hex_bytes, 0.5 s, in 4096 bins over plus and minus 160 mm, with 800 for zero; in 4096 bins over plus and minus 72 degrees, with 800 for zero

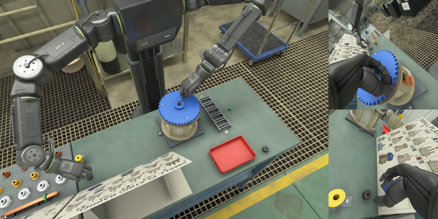R -362 743 224, 0 100 0, 99 0 -11, 36, tips 13 15 104, 20 64 105, 5 63 105, -8 34 56, -18 33 50. L 67 643 522, 0 100 0, 92 0 39, 23, tips 12 -18 105, 20 -53 106, 6 -54 105, -9 -34 55, -18 -33 50. Base. Camera 824, -5 82 57, 100 6 0

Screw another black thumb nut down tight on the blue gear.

8007FF8008008008008DC8008008008008008008008008008008008008008008008007FC7FC806800CBEF8A82F65C75E7D88BB79D7F48AC79F8008047E97FD8007E9800800800
